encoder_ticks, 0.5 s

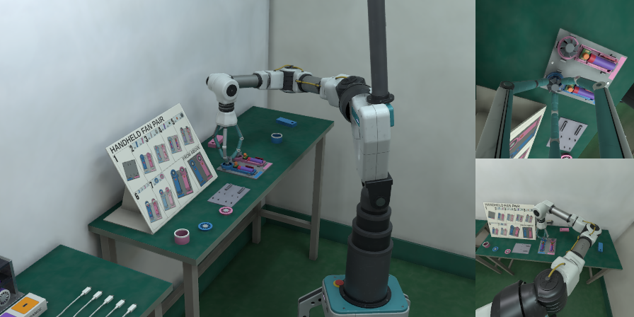R joints 77 64 -64 101 -98 99 74, 521 -314 50, 0 0 -100, -77 64 0, 31, tips 0 -21 199, 20 11 199, -19 11 200. Torso joints 243. Base. Camera 551 1823 1097, -3 -90 -44, -100 3 0
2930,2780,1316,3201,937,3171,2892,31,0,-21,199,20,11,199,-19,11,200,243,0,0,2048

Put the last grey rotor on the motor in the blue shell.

2923,2781,1314,3200,934,3164,2878,16,0,-9,195,3,2,193,0,0,193,243,0,0,2048
